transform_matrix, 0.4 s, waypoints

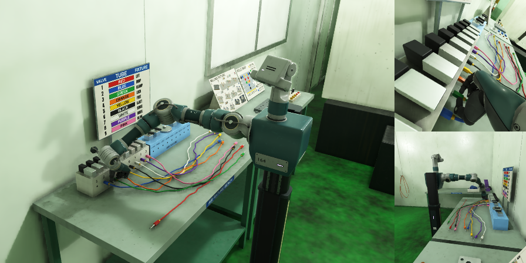R 242 -684 42, 7 -20 -98, -100 -3 -6, 3, tips 17 34 107, 18 57 108, 7 45 62, -10 43 56, -22 42 51. Base. Camera 1305 348 979, -79 -44 -42, -50 86 4
matrix: 0.020 -0.997 0.069 0.242 -0.980 -0.033 -0.198 -0.684 0.200 -0.063 -0.978 0.042; gripper: 0.003; thumb: 0.017 0.034 0.107; index: 0.018 0.057 0.108; middle: 0.007 0.045 0.062; ring: -0.010 0.043 0.056; little: -0.022 0.042 0.051
base: 0.000 0.000 0.000

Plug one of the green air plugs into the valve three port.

matrix: 0.019 -0.997 0.071 0.241 -0.978 -0.034 -0.204 -0.703 0.206 -0.066 -0.976 0.042; gripper: 0.000; thumb: 0.019 0.051 0.096; index: 0.022 0.040 0.098; ring: -0.010 0.044 0.055; little: -0.021 0.042 0.051
